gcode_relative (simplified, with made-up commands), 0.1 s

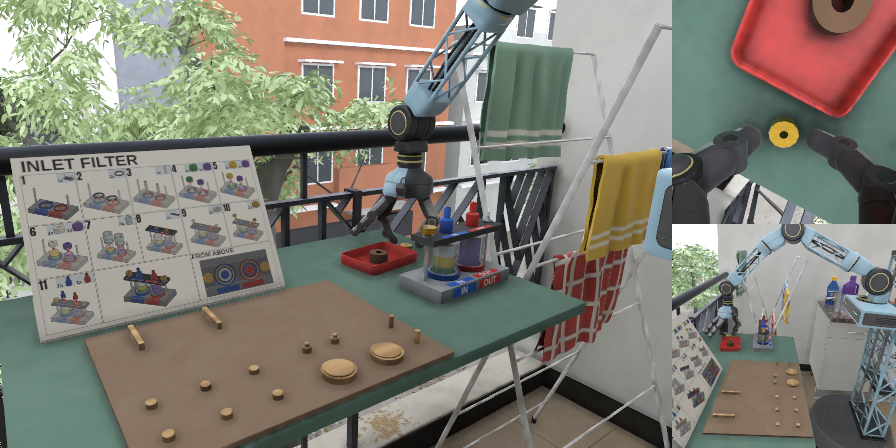R 852 -29 33, -1 -1 -100, 79 61 -1, 42, tips 0 -33 176, 30 123 158, 0 32 178, -30 124 157. Base. Camera -64 698 386, 83 -48 -27, -50 -87 2

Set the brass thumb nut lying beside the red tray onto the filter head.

G91 G1 X-0.4 Y0.1 Z-2.8 A0.0 B0.0 C0.0 S41.2
